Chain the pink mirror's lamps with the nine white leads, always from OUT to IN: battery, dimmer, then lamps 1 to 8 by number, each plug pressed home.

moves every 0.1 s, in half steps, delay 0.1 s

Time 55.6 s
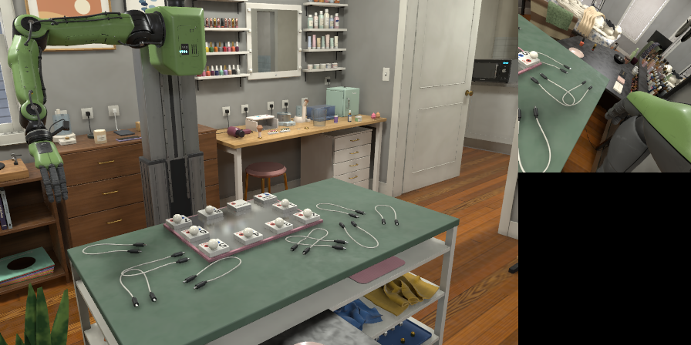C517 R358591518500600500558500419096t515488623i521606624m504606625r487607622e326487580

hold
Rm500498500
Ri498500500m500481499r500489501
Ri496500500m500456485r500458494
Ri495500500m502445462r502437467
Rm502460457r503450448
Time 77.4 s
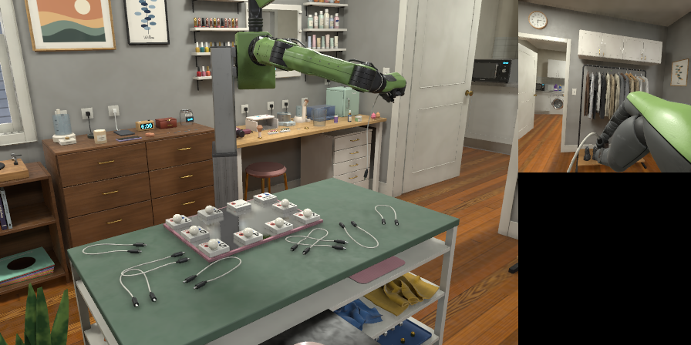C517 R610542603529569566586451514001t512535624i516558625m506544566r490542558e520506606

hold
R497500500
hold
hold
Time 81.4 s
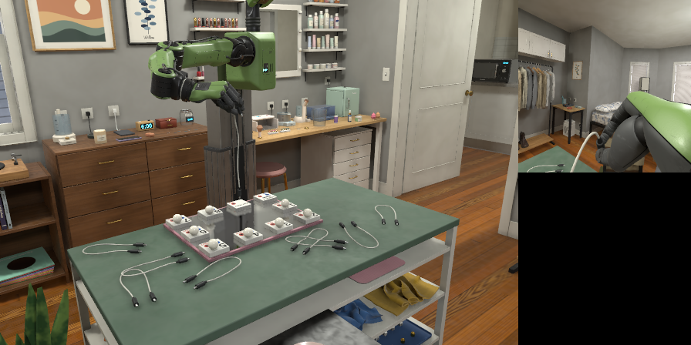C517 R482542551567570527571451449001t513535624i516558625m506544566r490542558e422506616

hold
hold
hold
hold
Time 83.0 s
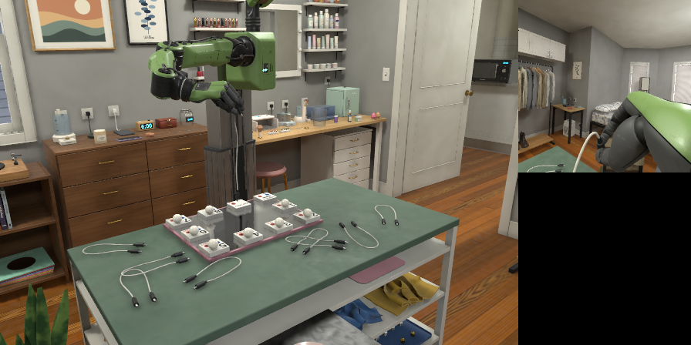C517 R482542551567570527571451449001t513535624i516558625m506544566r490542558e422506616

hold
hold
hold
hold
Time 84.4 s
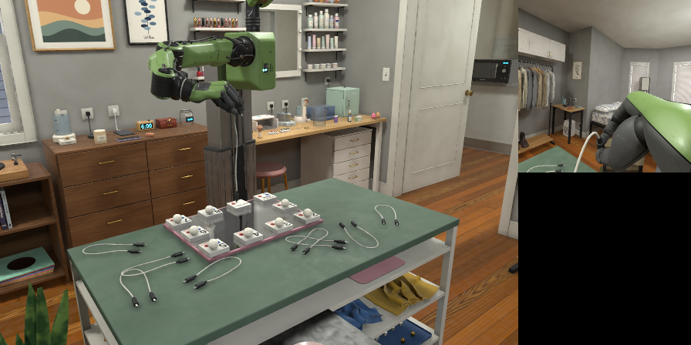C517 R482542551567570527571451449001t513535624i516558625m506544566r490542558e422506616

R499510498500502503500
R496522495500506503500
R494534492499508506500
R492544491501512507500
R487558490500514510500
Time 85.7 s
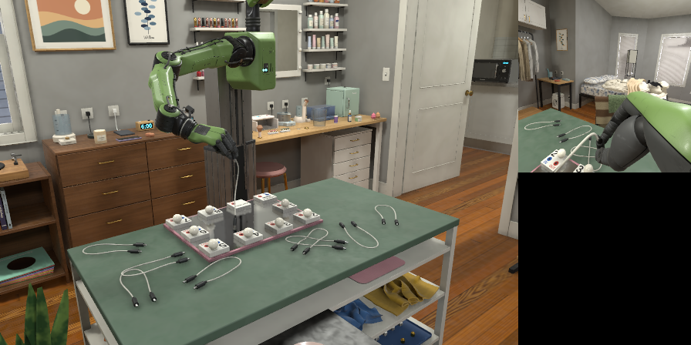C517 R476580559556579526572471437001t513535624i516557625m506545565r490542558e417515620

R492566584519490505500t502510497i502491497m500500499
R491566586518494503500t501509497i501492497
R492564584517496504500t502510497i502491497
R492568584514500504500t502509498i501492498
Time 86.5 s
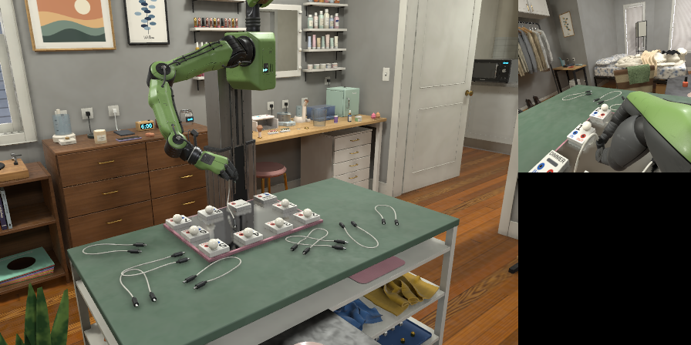C517 R473608593551574544575488434000t513536624i516557625m506545563r490543556e409525630

R491544533498512510500t502512496i501489496
R497522515
R499508506500502503500t502508498i501493498m500501499
Rt502504499i501496499m500501500
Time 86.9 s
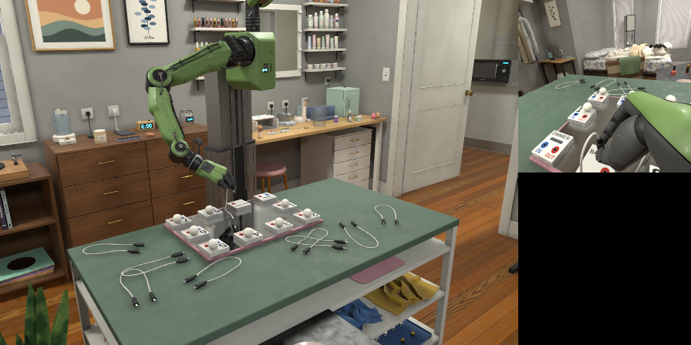C517 R472618601550577539569492428000t513536624i516557625m506545563r490543556e406529637

Rm500500502r500500501
Rr500499502
Rm500499502
hold
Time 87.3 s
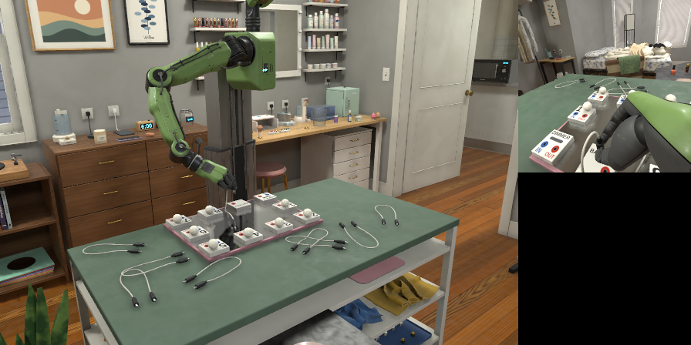C517 R472618601550577539569492428001t513535624i516558625m506545564r490543557e406529636

hold
hold
hold
hold
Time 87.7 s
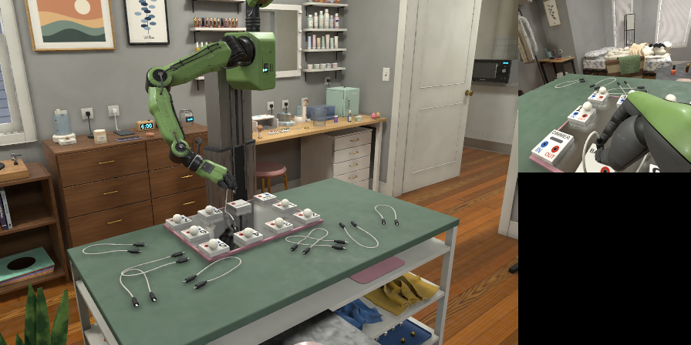C517 R472618600550577539569492428001t513535624i516558625m506544565r490542558e406529636

hold
hold
hold
hold
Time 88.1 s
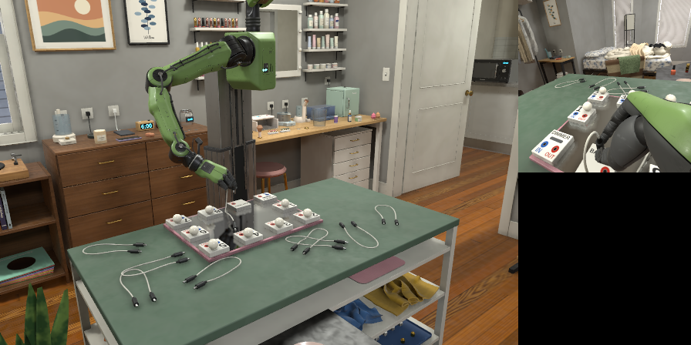C517 R472618600550577539569492428001t513535624i516558625m506544565r490542558e406529636

hold
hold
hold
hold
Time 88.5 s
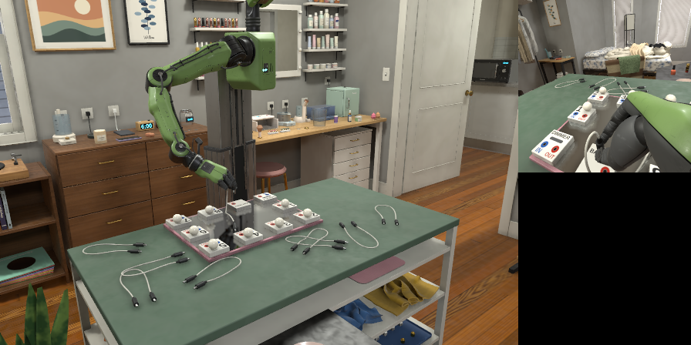C517 R472618600550577539569492428001t513535624i516558625m506544565r490542558e406529636

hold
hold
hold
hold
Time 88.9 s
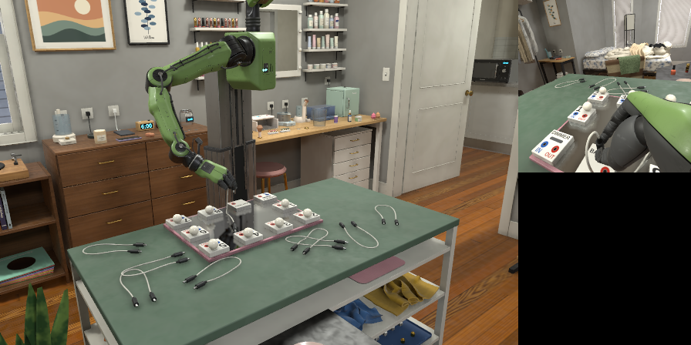C517 R472618600550577539569492428001t513535624i516558625m506544565r490542558e406529636

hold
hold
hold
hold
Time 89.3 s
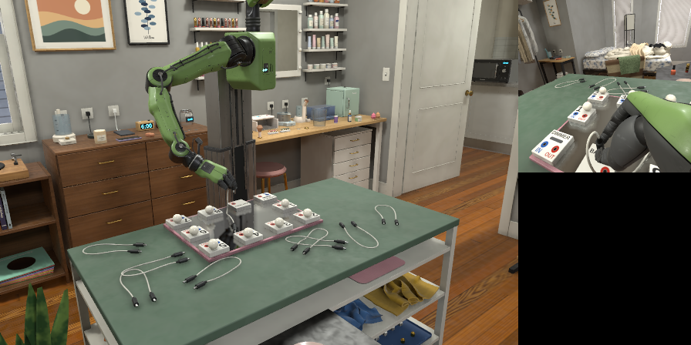C517 R472618600550577539569492428001t513535624i516558625m506544565r490542558e406529636

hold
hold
Rt500505498m500500501
hold
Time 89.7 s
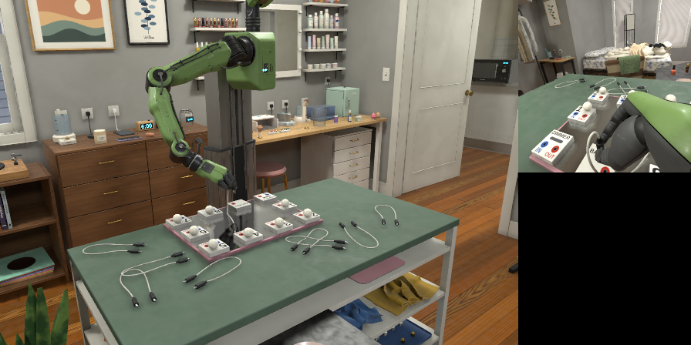C517 R472618600550577539569492428001t513535624i516558625m506544565r490542558e406529636

hold
hold
hold
hold
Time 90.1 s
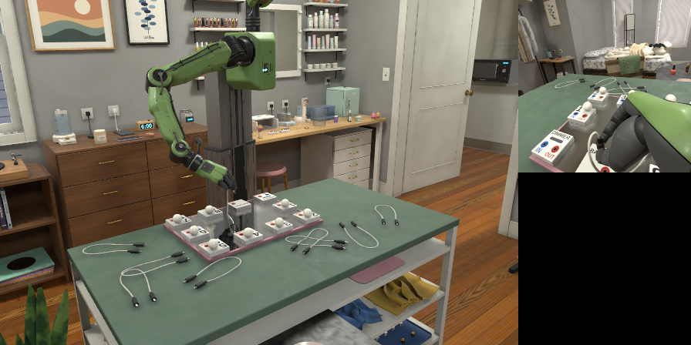C517 R472618600550577539569492428001t513535624i516558625m506544566r490542558e406529636

hold
hold
hold
hold
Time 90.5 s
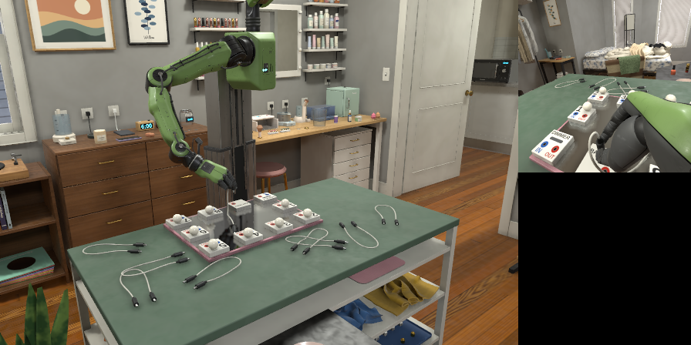C517 R472618600550577539569492428001t512535624i516558625m506544566r490542558e406529636

hold
hold
hold
hold
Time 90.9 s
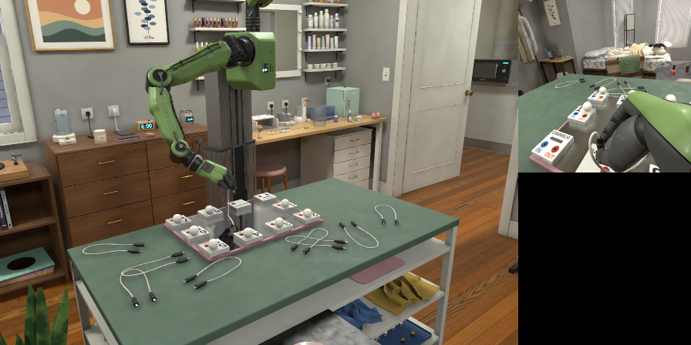C517 R472618600550577539569492428001t512535624i516558625m506544566r490542558e406529636

hold
hold
hold
R502510499504510505500
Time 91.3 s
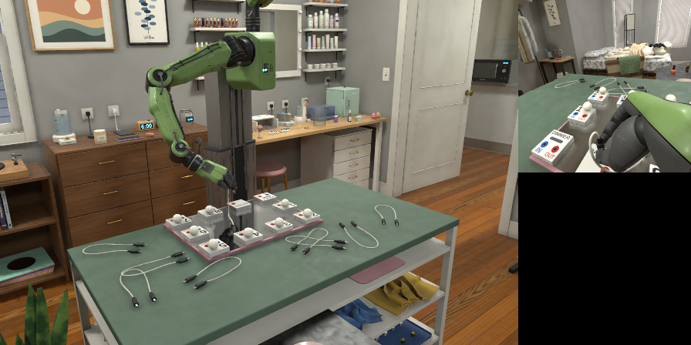C517 R472618600550577539569492428001t512535624i516558625m506544566r490542558e406529636

R502520499507520512500
R501526502510526515500
R501526502507526515500
R498528501505528509500
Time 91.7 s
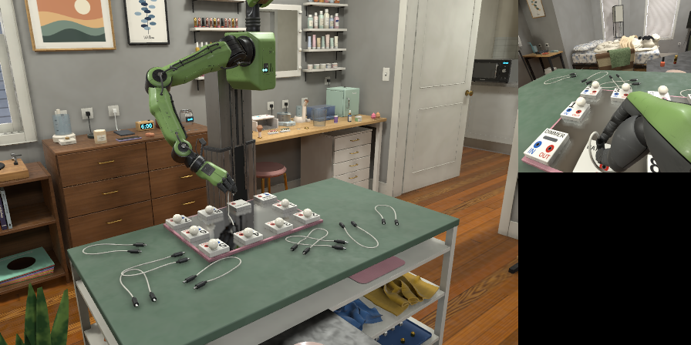C517 R472622600549579537561500421001t512535624i516558625m506544566r490542558e405529637

R497532503501528504500t502505499
R498528504500522500500
R500520503500516500500
R500510500
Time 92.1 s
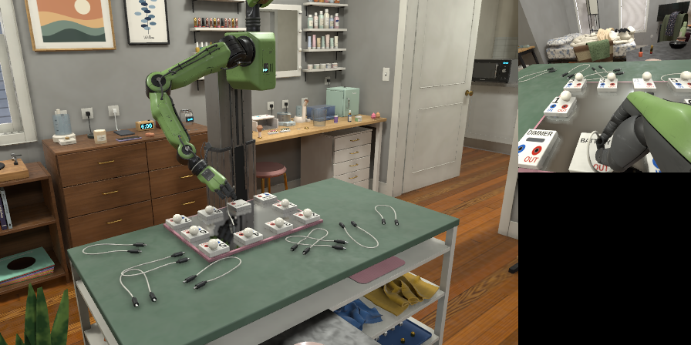C517 R471628600552580530545504411001t513535624i516558625m506544566r490542558e404534642

hold
hold
hold
hold
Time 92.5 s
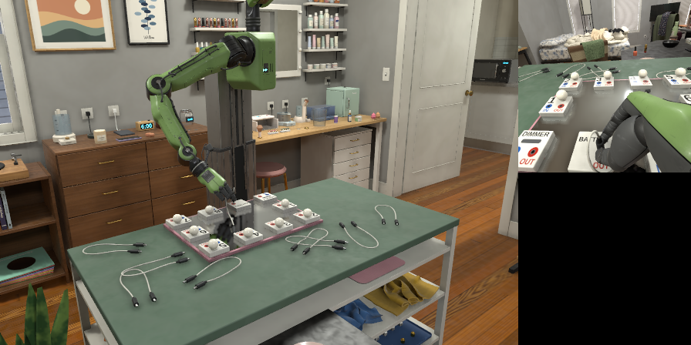C517 R471629600553580528542504409001t513535624i516558625m506544566r490542558e403536644

R500502500500502500500
R500506500498504501500
R501508502
R501506502499504498500
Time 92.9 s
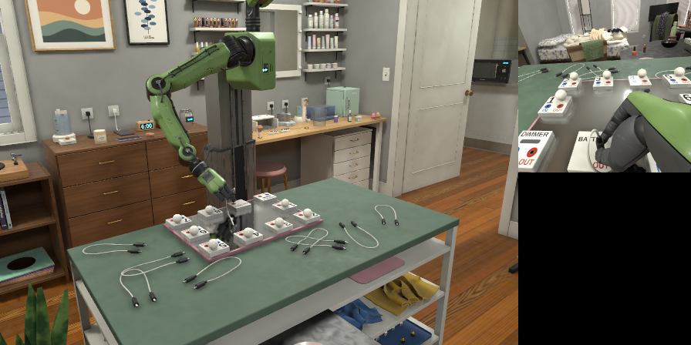C517 R471630600553580527541504409001t514535624i516558625m506544566r490542558e403536645

R500508500500504500500
R498508501500504500500t500507498i501493497m500500499
Rt499505499i500495498r500500499
R500502500500502500500t499507498i500494498
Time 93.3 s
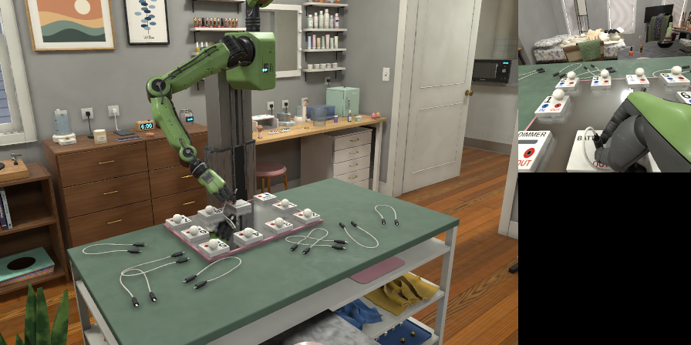C517 R472631600554580525538503408000t514535624i517557625m506544566r490542558e403538646

Rt500508498i501494498m500501499r500501499
Rt502505498i500497499m500501498r500501499
Rt502504499i500497499
Rt501499502i499503502m500499510r500497509
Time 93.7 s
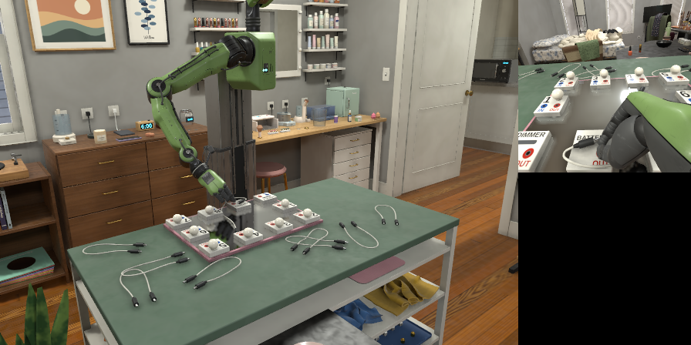C517 R472631600554580525538503407000t514541623i517553623m506545564r490543557e403539646

Ri500502502
Rt501501501i500500501
Rt500503500i500497500
Rt500503500i500496500m500500501
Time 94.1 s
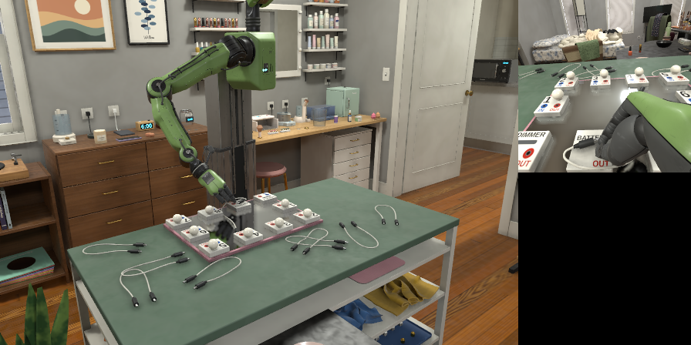C517 R472631600554580525538503407000t515540624i516555625m506544574r490540565e403539646

R500496500500498500500t500502499i500498499
R500490500503496500500t501508497i501493497m500500499r500501499
R500490500t501506498i501496498m500500497r500500497
R500494500503498500500r500500497
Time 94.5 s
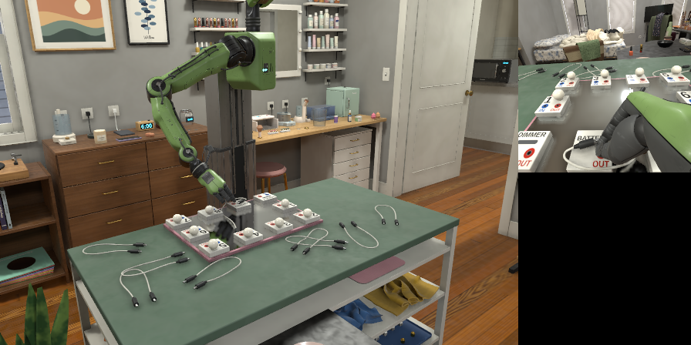C517 R471630600554580526539504408000t515542624i516553625m506544574r490540565e403537645

Rm500500497r500500497
Rm500500497r500501498
Rm500500497
R499484498507494499500t500501499i500498499m500500499
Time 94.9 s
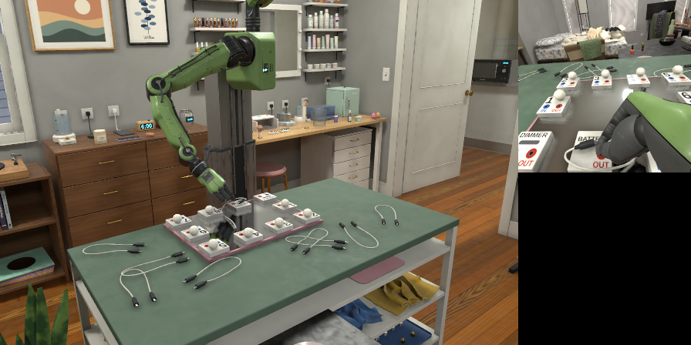C517 R471630600554580527539505408000t515542624i517553625m506544570r490541562e403536644

R502462496516486497500t500494500i499505500m500500502r500500502
R514446491516478494500t500487500i499511500m500501503r500499504
R528442490511474488500t500487501i499512501m500500502r500499504
R538438489506472485500t500491500m500500502
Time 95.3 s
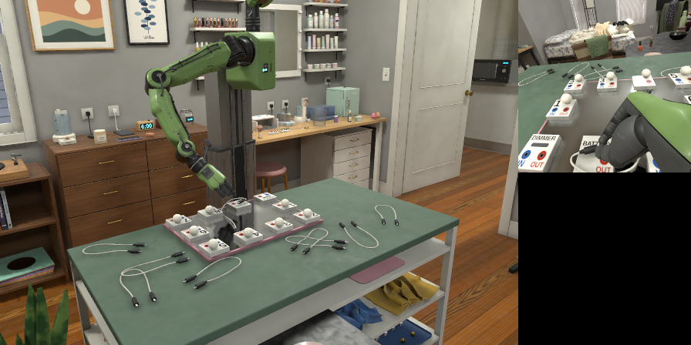C517 R472623600553576538547511413000t515537624i516558625m506544571r490541563e405529637

R541434490504472483500t500496500i499504500m500500502
R541432490503470485500m500500502
R539432491503470485500
R531456487495478497500m500499501
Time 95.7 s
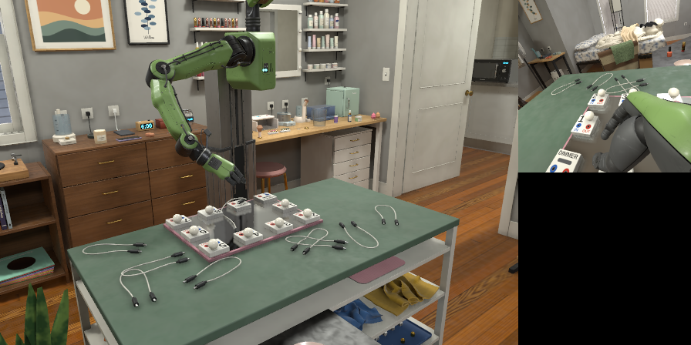C517 R480610598551569551565508424012t515528624i515566625m506544573r490540566e410522628

R520492483481486511500
R519510476470494520500
R527506464467498520500
R530498454466500518500
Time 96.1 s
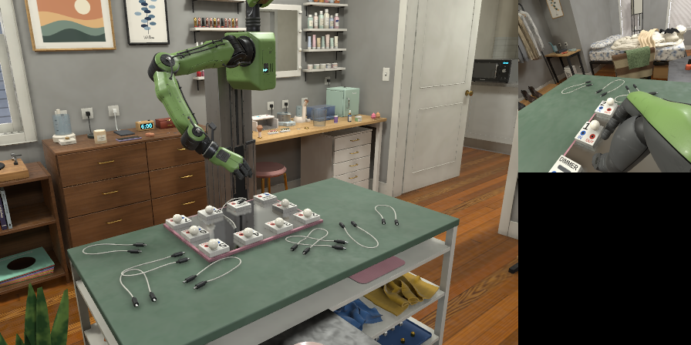C517 R485606594542577548573503432012t515527624i515566625m506544574r490540566e415516623

R527494451463502518500
R523494450463504518500
R516492450464504517500
R505494449466508518500
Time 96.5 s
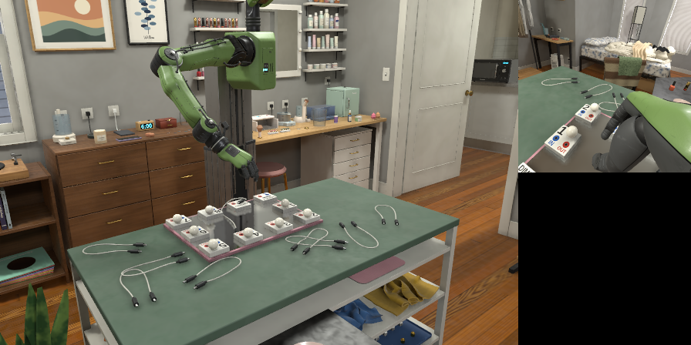C517 R490605584531591527573496431012t515527624i515566625m506544574r490540566e418511619

R496496451467510520500
R487498453468512521500
R483496454469514523500
R473498458469516523500
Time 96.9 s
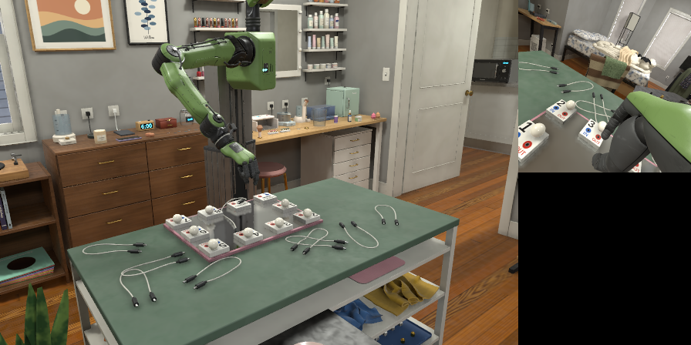C517 R489605573518598503569489429012t515527624i515566625m506544574r490540566e420509618

R465500461471516524500
R456500466474518525500
R450500468475518526500
R444500473478520526500
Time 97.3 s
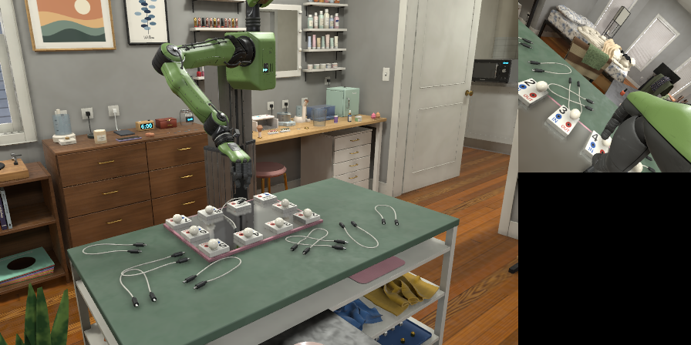C517 R481604564501598482563486424012t515527624i515566625m506544574r490540566e420509617

R438500479479522528500
R433500485479522528500
R428502492482522528500
R422500497485522528500
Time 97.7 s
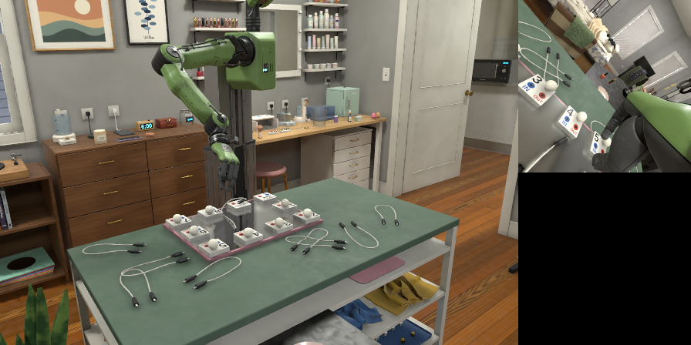C517 R468604558478593469554485417012t515527624i515566625m506544574r490540566e419510619

R419500502486524530500e492508506
R415500508486524530500
R413502515487526529500
R411500522490526529500
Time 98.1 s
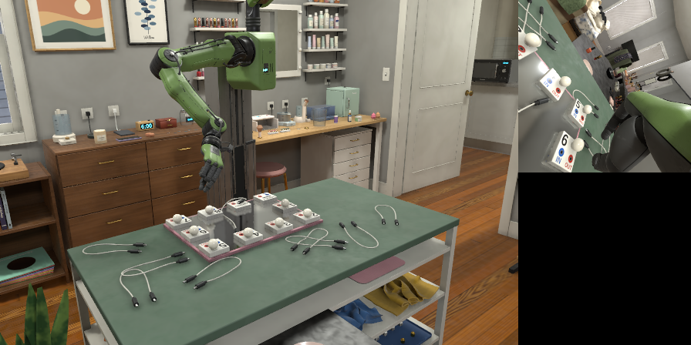C517 R451604558455582465542486411012t515527624i515566625m506544574r490540566e417512620

R408502530493526529500
R409500534494526531500
R407500538496528529500
R408500545496530529500
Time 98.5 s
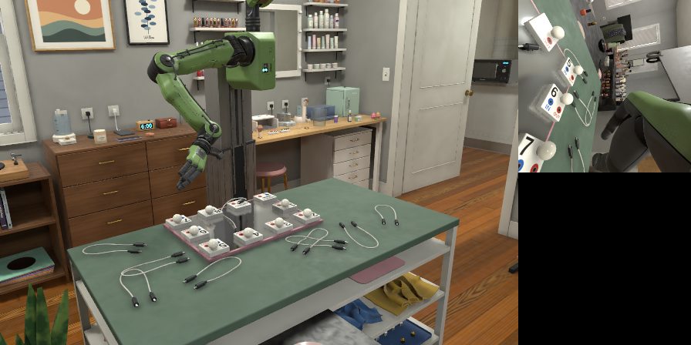C517 R431604564434569471528487405012t515527624i515566625m506544574r490540566e413517624

R407500551497530528500
R408500555499530527500
R409500557499530527500
R410500561499530527500
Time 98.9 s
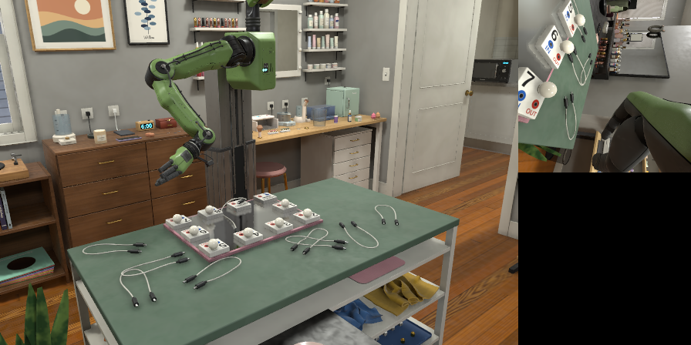C517 R412604575417554486510489401012t515527624i515566625m506544574r490540566e408522631

R415500563499532524500
R414500566499532524500
R414500566499532524500
R411500566498532523500
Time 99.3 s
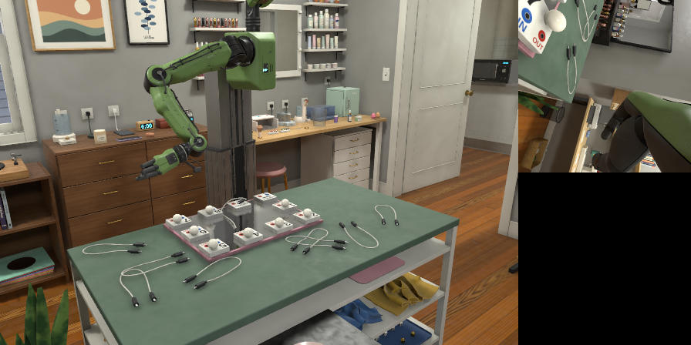C517 R393604588408539505490489401012t515527624i515566625m506544574r490540566e404528638

R410502561497532521500
R408502558495532519500
R405502555493530519500
R405502548491528518500
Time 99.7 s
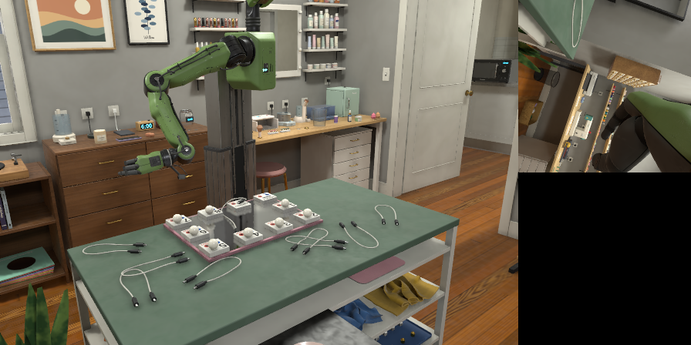C517 R375604602407525526470484406012t515527624i515566625m506544574r490540566e401533646

R405500539489524515500
R422500525490518510500
R446498516492510506500
R472498507495504504500
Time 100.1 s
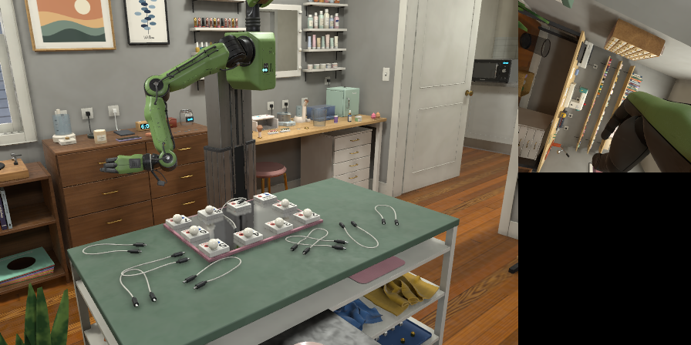C517 R356604611410517540456474414012t515527624i515566625m506544574r490540566e400538651

R490498503
hold
R500498500500500500500
hold
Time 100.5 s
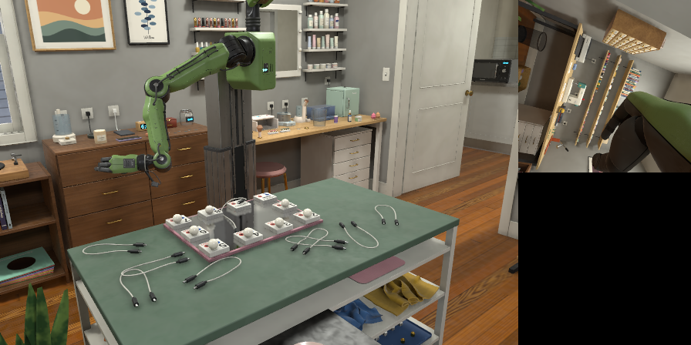C517 R352603612411517542455472415012t515527624i515566625m506544574r490540566e400538652

R502496499
R503488500e500490500
R501484502e500484500
hold
hold
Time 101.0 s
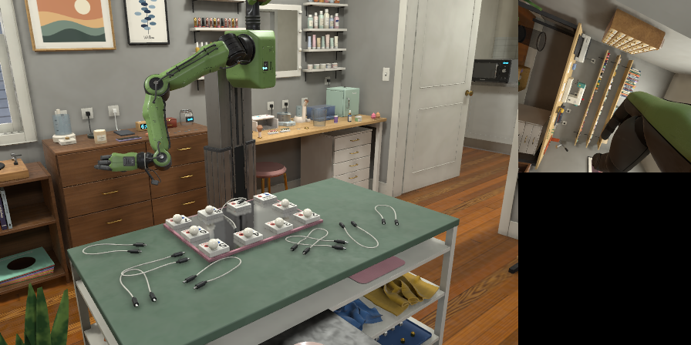C517 R353601612411517542455472415012t515527624i515566625m506544574r490540566e400536652

R500500500
hold
hold
hold
B497500504
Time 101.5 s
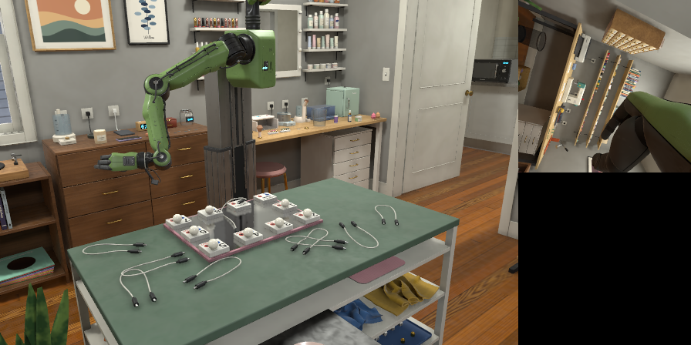C517 R353601612411517542455472415012t515527624i515566625m506544574r490540566e400536652

B493500512
B488500521
R500500500 B483500530
B477499538
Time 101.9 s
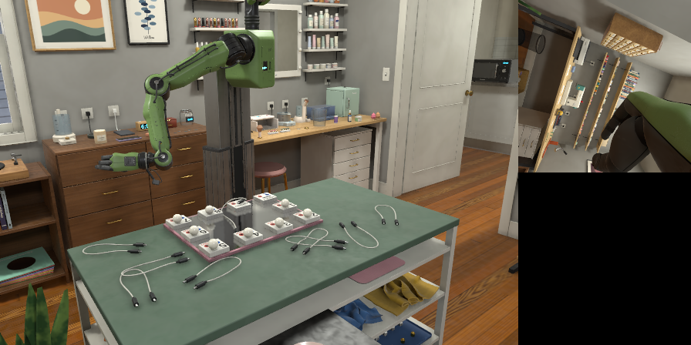C517 R354601610410517539457472414012t515527624i515566625m506544574r490540566e401536651

B472499547
R500498500 B468498553
B464498560
B460498566
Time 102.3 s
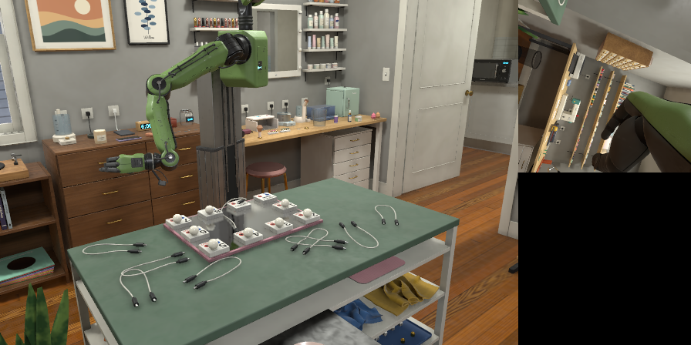C517 R362601601405517528468472409012t515527624i515566625m506544574r490540566e403536647

R500500500 B457497571
B454497577
B451496581
R500500500 B450496583
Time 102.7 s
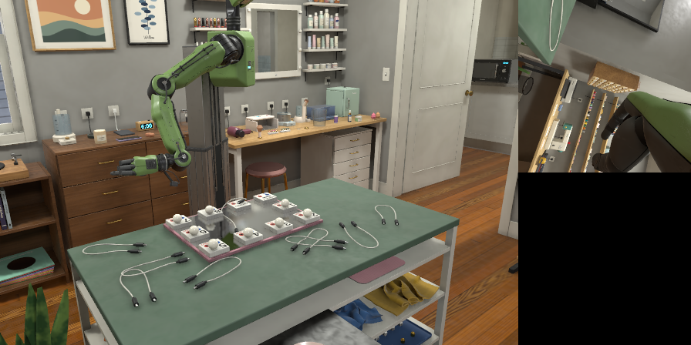C517 R376601589402517508488472405012t515527624i515566625m506544574r490540566e407536642

B448496586
B448496585
B447496587
R500500500 B448495587
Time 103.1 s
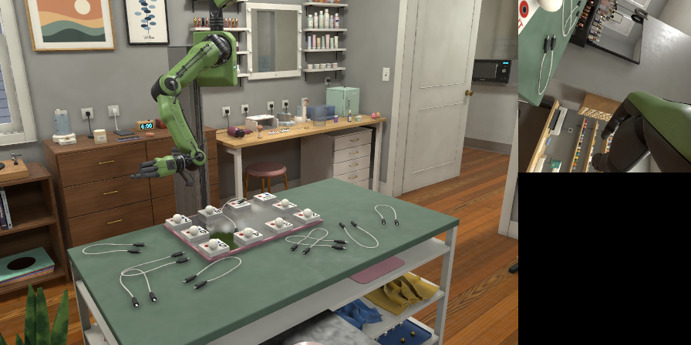C517 R396601578403517484511472405012t515527624i515566625m506544574r490540566e412536638

B449496585
B450496582
B452496578
B454496576
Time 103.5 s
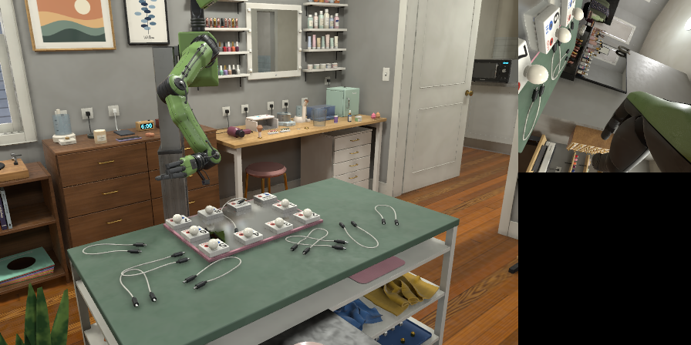C517 R417601573409517461534472410012t515527624i515566625m506544574r490540566e419536635

R500500500 B458497570
R500500500 B461497563
B465497558
R500500500 B468498551
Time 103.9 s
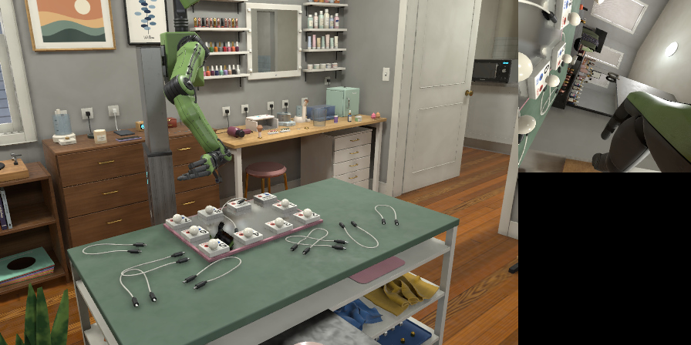C517 R436601573420517443551472419012t515527624i515566625m506544574r490540566e426536633

B473498542
B478498534
R500500500 B484499528
R500500500 B489499518
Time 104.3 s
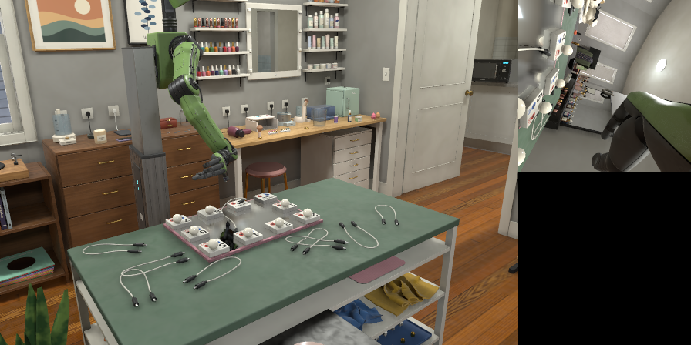C517 R448601574428517433562472427012t515527624i515566625m506544574r490540566e429536633

B494499511
R497500500 B498499510
B500499522
R501498502 B500499540
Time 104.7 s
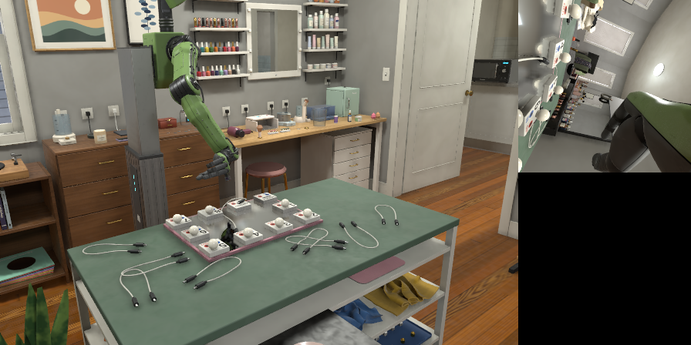C517 R451601575430517430564472429012t515527624i515566625m506544574r490540566e430536633

R507498505 B500499555
B500499561
B501499557
B501499545
